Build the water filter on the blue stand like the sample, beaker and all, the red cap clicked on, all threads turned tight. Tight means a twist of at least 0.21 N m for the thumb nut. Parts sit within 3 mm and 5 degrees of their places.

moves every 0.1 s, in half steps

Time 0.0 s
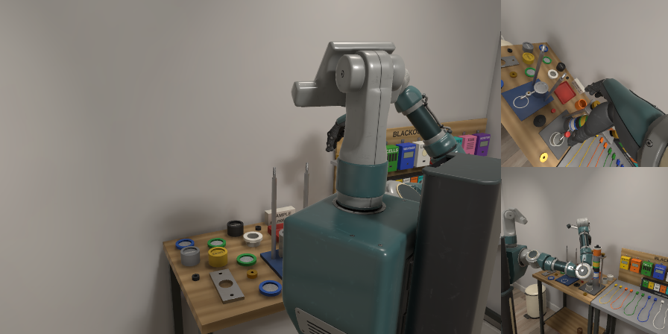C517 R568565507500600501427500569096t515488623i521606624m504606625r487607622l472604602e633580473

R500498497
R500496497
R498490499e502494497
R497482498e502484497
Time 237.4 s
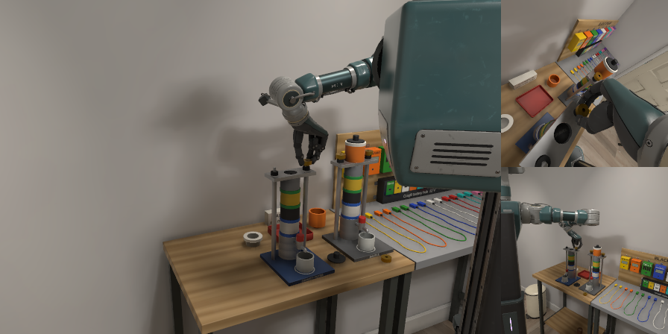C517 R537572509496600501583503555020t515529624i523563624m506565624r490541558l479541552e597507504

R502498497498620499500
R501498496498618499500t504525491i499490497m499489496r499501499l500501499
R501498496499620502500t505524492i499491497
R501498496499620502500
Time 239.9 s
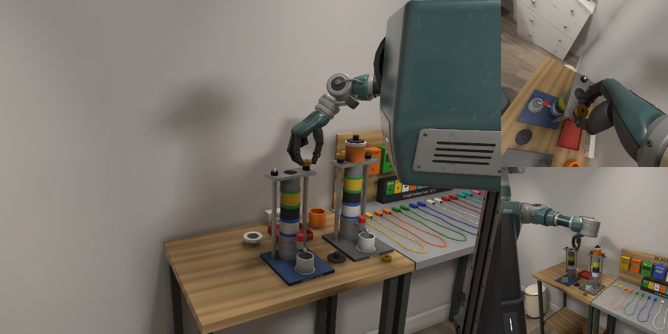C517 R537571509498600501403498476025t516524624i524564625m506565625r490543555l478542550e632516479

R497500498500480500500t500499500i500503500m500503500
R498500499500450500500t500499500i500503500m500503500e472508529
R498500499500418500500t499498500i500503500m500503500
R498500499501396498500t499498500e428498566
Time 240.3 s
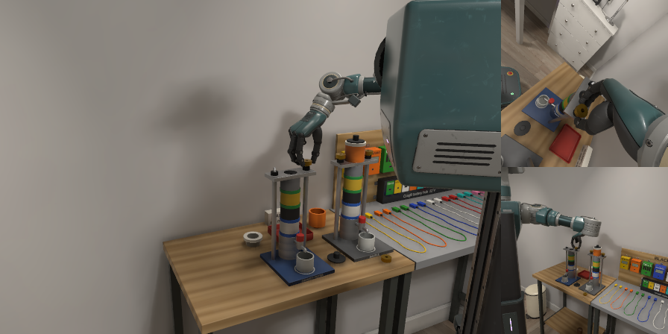C517 R537571510498600501419499441030t516523625i524567625m506568625r490543555l478542550e627517484

R497500498500386497500i500502500r500499501l500499501
R498498496498382499500t499500500i500502500m500501500r500499502l501497503e411480568
R499498494498380499500t500501500m500501500r500498506l500499504
R501498496500380500500r500499504l501498504
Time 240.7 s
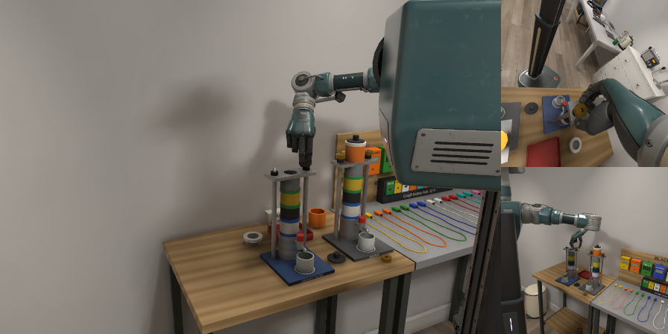C517 R537572509498600501488501401032t515522625i524569625m506569625r490541559l478540554e611513497

R502498497501380498500t500501500i500501501r500498507l501499505
R501500498501380498500r500499505l501499504
R501500498500382497500i500501500m500501500r500499504l500500503
R502500497500382497500r500500502
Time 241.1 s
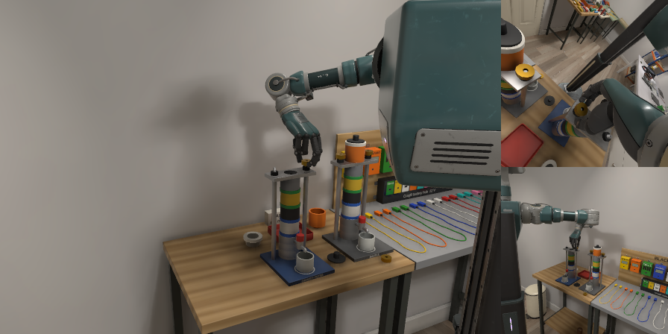C517 R537572509498600501565502424032t515523625i524570625m506570625r490540565l479539558e596507504

R502498497500382500500l500500501
R502498497500380500500
R504498498500382500500e493502499
R501498498500382500500
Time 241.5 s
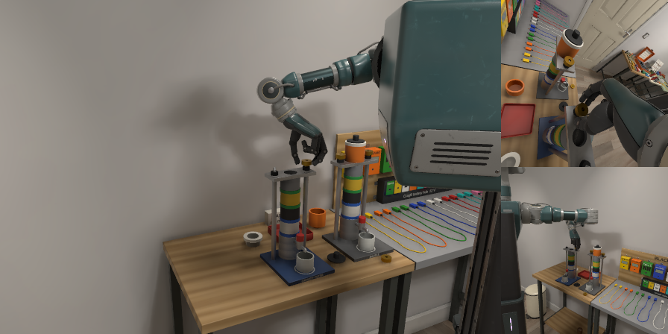C517 R537572509497600501600503498033t515523625i524571625m506570625r490540566l479539559e591506506

R501498498500382500500e527510491
R501500498500382500500
R501500498500382500500e563512475
R500500497500382500500
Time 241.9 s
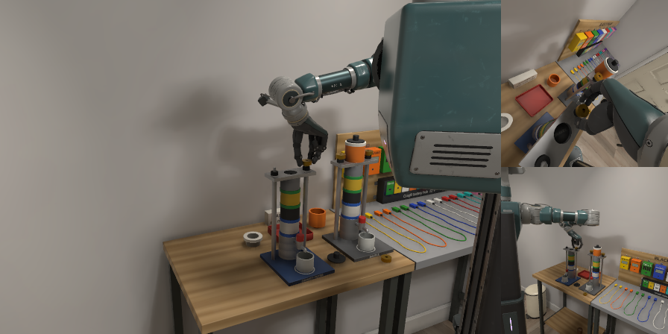C517 R537572510497600499569503572033t515523625i524571625m506571625r490540566l479539559e599507503

R498500496500382500500e596506456
R501500496500380500500
R500500497499380502500e619494423
R501500496499380502500e614484414
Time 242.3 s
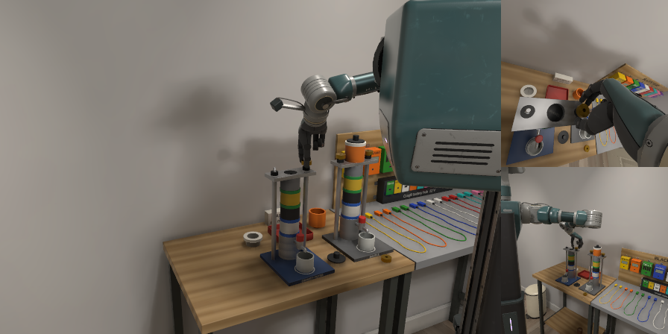C517 R537572509498600498493501600033t515523625i524571625m506571625r490540566l479539559e618507493

R500500497499382502500e600474415
R500500497499384502500
R498498499499392504500e545436449
R498498499499406504500
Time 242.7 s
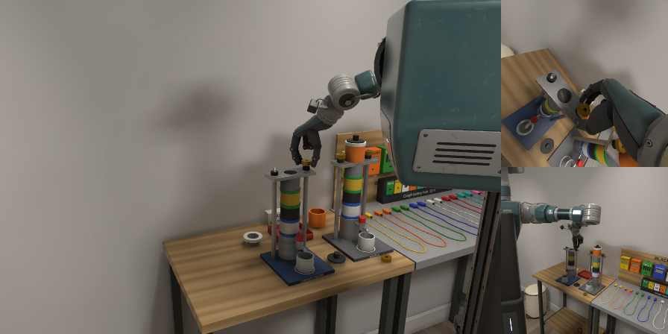C517 R537571508499600499425500566033t515523625i524571625m506571625r490540566l479539559e633499480

R497498500499428504500e497432495
R496498502500460503500
hold
hold
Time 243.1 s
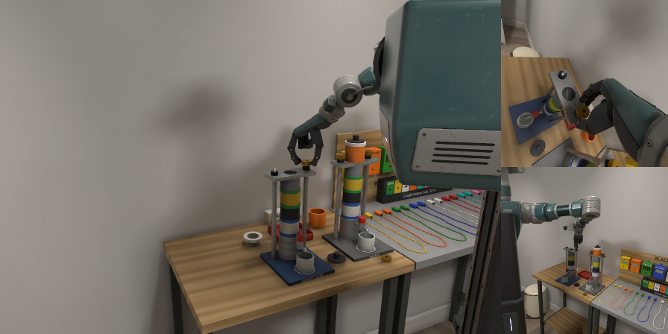C517 R537571509499600500411499545033t515523625i524571625m506571625r490540566l479539559e632490479

hold
hold
R500498500t500502500i500499500m500499500
Rt500506500i500496500m500496500
R500498500499500502500
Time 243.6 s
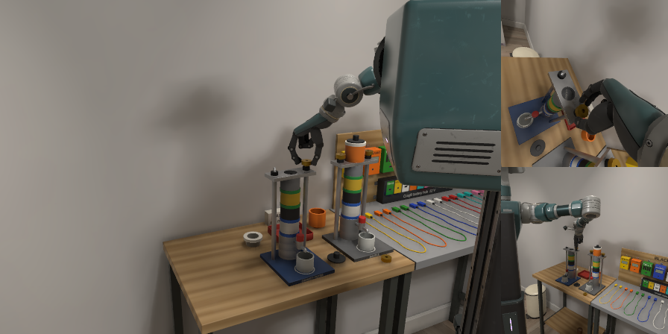C517 R537571509498600499411499546030t516525625i524569625m506569625r490540566l479539559e632490479

R500500500499506502500t499502500i500496500m500496500
R500502500500528500500t500502499i500501500m500501500
R498502499501554498500t500509497i500498499m500498499r500500499e512558497
R497502498501580498500t501519494i499493498m500493497r500500497l501501498
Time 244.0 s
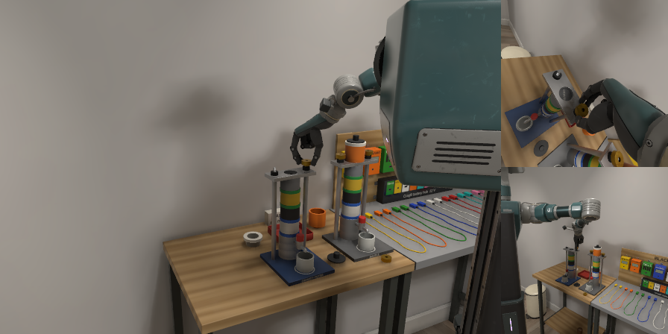C517 R538571509498600499421499561025t515527624i524567625m506567625r490540566l479539559e634495478

R497500498500598500500t503528490i498487496m499488495e482574529
R496498499501610498500t504529489i498486496m499487495r500500497l501500497
R497498500501618498500r500500497l500500498e421544575
R497500500501624498500m500487495l500500498
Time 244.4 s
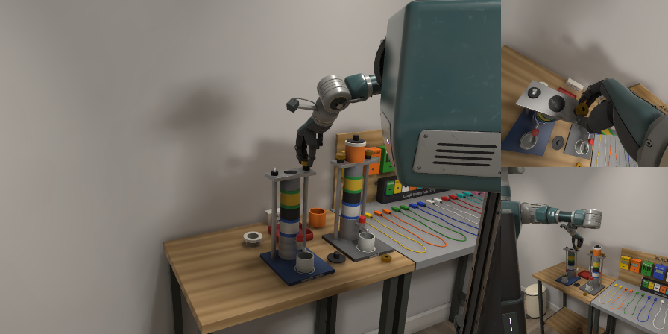C517 R538572509496600498481501598020t514530624i524565625m505565624r490540562l479539556e626507487

R497498500500628497500r500500497l500500498e379520586
R499498502501628496500l500501498
R500498500501628496500m500489496r500501497l500501498
R500498500500628497500t505527490i498489496l500501498
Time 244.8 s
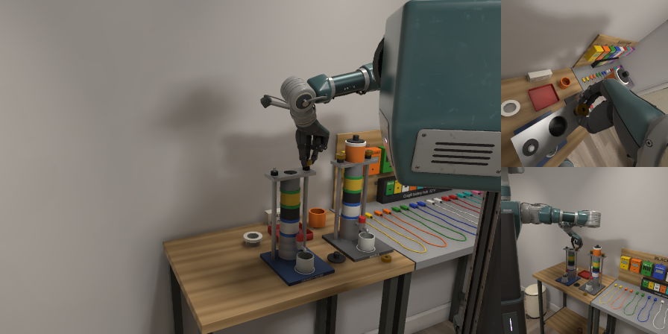C517 R537572509495600500563503577020t513530624i524564625m505565624r490540559l479540554e603508501

R501498498500628497500
R501498498498628499500t506525491i498489497m501490496r499501498l500501498
R502498497498628499500t506524491i498490497
R502498497498630499500
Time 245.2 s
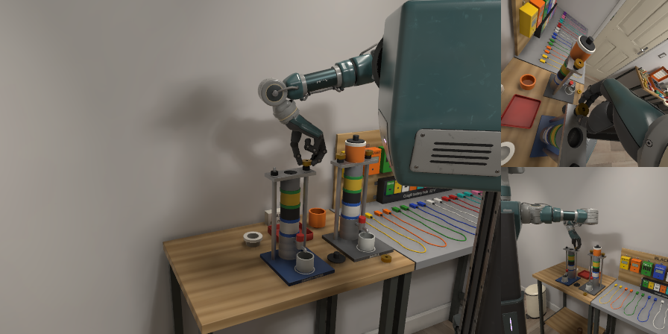C517 R537572509496600501600504500021t513530624i524565625m506565624r490541557l478541551e592506506

R502498497498630499500t506523492r500502499
R501498496498628499500
R501498496499628502500e537514486
R501498496499628502500
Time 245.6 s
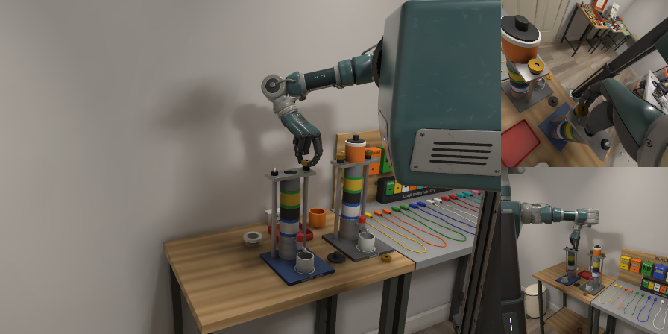C517 R537572509498600502563503422021t515530624i524566625m506565624r490543556l478542551e595507505

R501498496499628502500
R501498496499628502500
R499498494500628500500e587524454
R499498494500628500500
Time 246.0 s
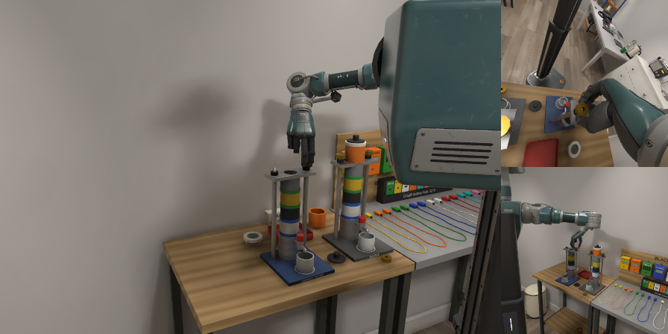C517 R538572510499600501479501402021t516530624i524566625m506565624r490543556l478542551e610510498

R498498493499628502500e592526435
R497498495500622503500
R497498495500610503500e575510434
R497498495502584501500
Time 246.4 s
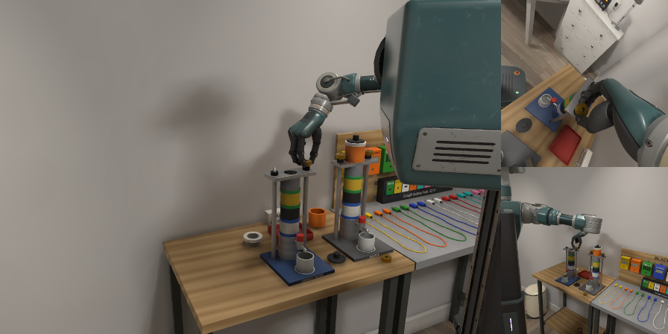C517 R538572510499600500414499449021t516529624i524565625m506565624r490543556l478542551e627513485

R495498496499546502500
hold
Rm500491497
R494498495502500501500
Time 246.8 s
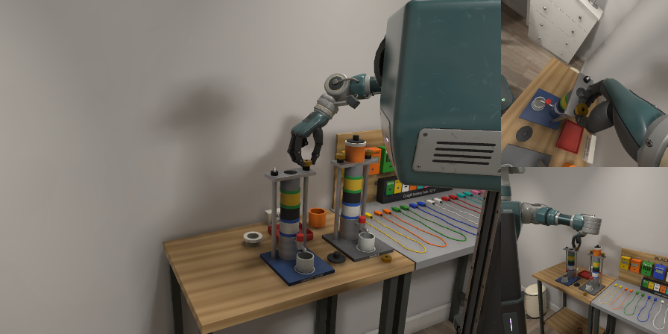C517 R538572510499600499405499468021t516529624i524565625m506565624r490543556l478542551e630513482

hold
Rt503524492m500492497
Rt502520493i498491497m500493497
R494498495500498500500t501509498i499496499m500497499
Rt500499500i500501500m500501500
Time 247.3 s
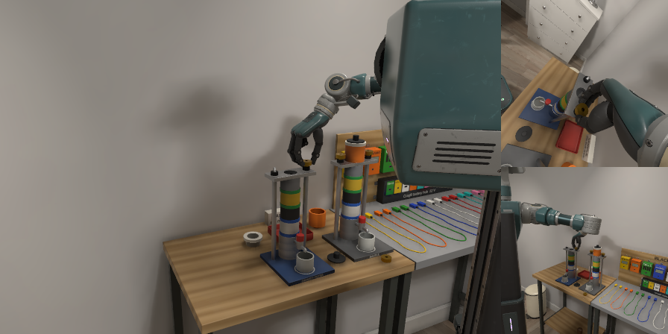C517 R538572510499600500405499468022t515528624i524565625m506565625r490543556l478542551e631513482

R495498496500496500500
R495500496500494500500t500499500i500502500m500502500
R497500498500468500500t501500499i500503500m500503500e480510520
R497500498500436500500t501499499i500503500m500503500
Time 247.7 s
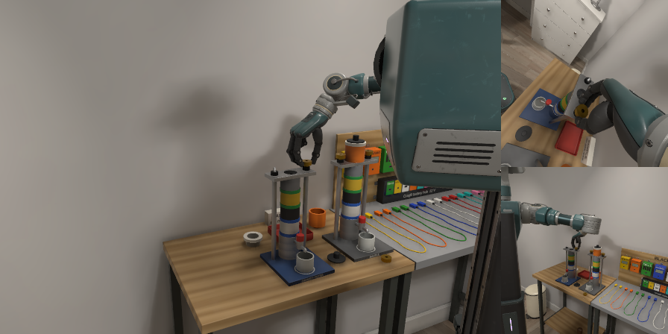C517 R537572509499600500408499460027t515525624i524567625m506567625r490543556l478542551e629513483

R497500498500404500500i500501500e438504556
R497500498500386500500
R497498498499376502500e404486570
R500498497500372500500t499499500r500499501l500499501
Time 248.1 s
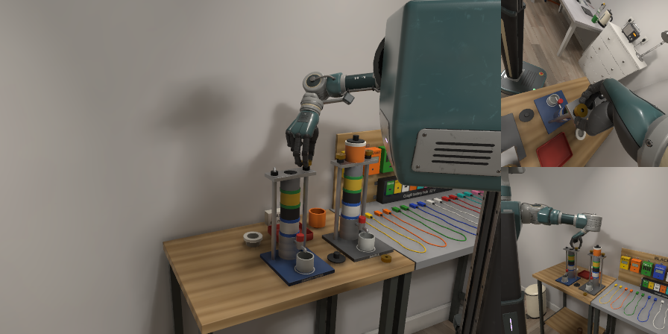C517 R537572509498600501458500409030t516524624i524568625m506569625r490543556l478542551e615512495

R500496497500370500500i500501500m500501500r500499502
R501498496500370500500
R501498496498372499500t499500501i500502501r500498506l501499505
R502500497498372499500m500501501r500499504l500500504
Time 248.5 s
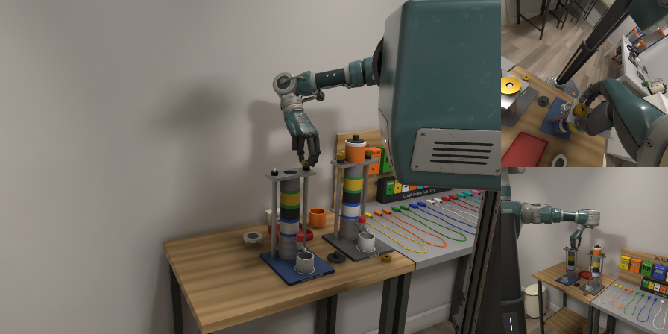C517 R537572509497600501544502410032t515523624i524569625m506570625r490542559l478540553e598507504

R501498498501372498500l501499503
R503498500500372500500r500500502l500500502
R501498498500374500500
R502500497500374500500r500500502l500500502e501504498
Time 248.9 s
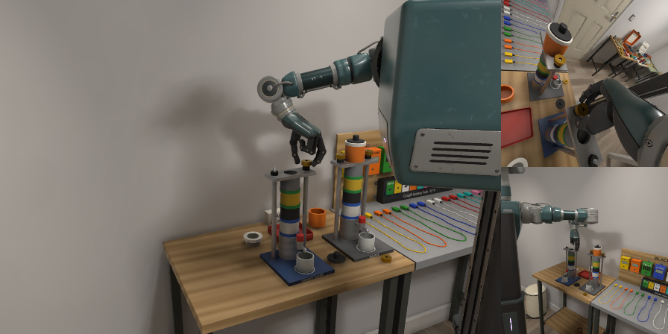C517 R537572509497600500597503478032t515523625i524570626m506571626r490541563l478540557e591505506

R502500497500374500500r500500502
R502498497500374500500r500500502l501500502
R501498498502374501500r500500502
R501500498502372501500
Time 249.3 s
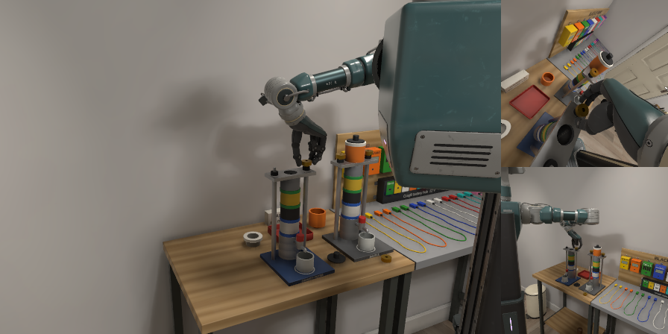C517 R537572509496600499579503561032t515523625i524570626m506571626r490541565l479540559e598505504

R500500497500372500500l500499501
R500500497500374500500
R500498497499374502500
R500498497499374502500
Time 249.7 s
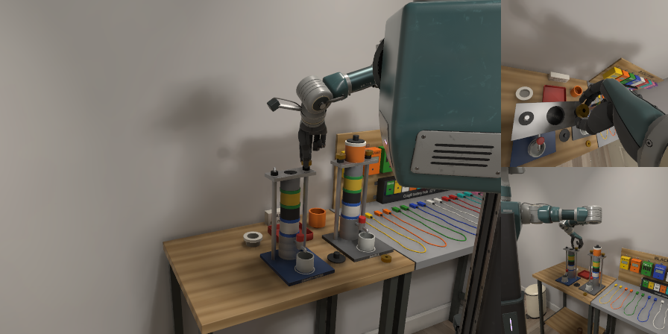C517 R537572509498600498502502600032t515523625i524570626m506571626r490541566l479539560e617500494

R500498497500378503500e617514403
R498500496498384503500
R498502496496394505500
R500502500498410503500e506424482
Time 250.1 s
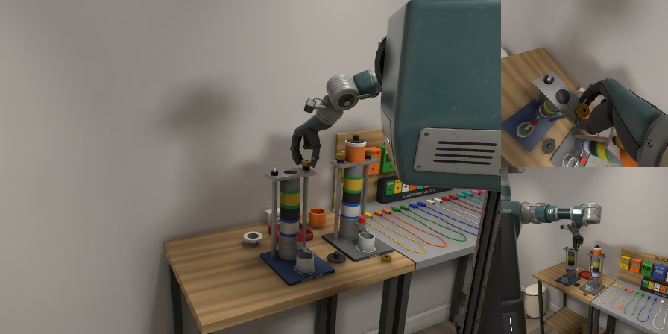C517 R537572508500600498429501570032t515523625i524570626m506571626r490541566l478539560e632496480

R497498500499428504500
R494498501499458504500
R497498500
hold
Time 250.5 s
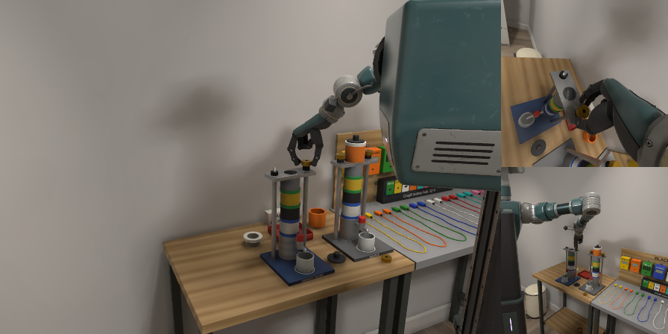C517 R537571509498600498410499543032t515523625i524570626m506571626r490541566l478539560e630486480

hold
hold
hold
R498500499503500500500t500504500i500495500m500496500
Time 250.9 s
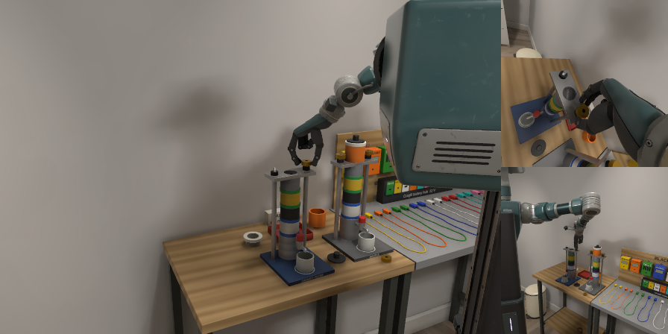C517 R537571509498600498410499543032t515523625i524570626m506571626r490541566l478539560e630486480

R499498502t500506500i500494500m500494500
R500498500503500500500i500494500
R498500499502504501500t500504499i500498499m500499499
R498502499502528501500t501512496i499496498m500496497r500500498l501501498
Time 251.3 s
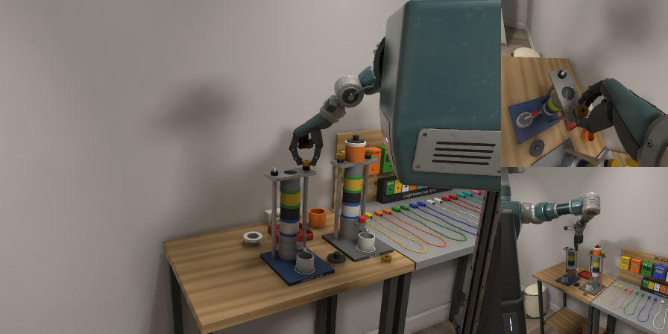C517 R537571509498600500411498545024t515526625i524565625m506566625r490541566l479539560e631486479

R498502499500554500500t501520493i498492497m500492496r500500497l501500497e518568494
R497502498500580500500t502524492i498490497m500490496
R498500499500598500500t503528490i498487496m499488496r500500497l501500497
R497500500501612498500m499487495r500500497
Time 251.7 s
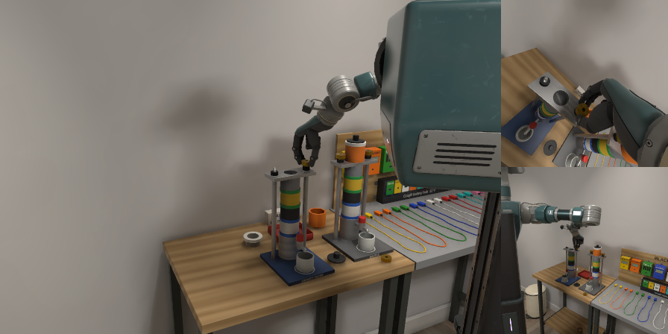C517 R538572509497600499450499586021t515529624i524564625m506565625r490541562l479539556e633500480

R497500500501618498500t504528489i498485495m499486494l501500498e425550573
R497500500501618498500r500500497l500500498
R498500499501618498500t504527490i498487496m500488496l500500498e391524580
R498500499500618497500t503525491i498488496m500489496r500501497l500500498
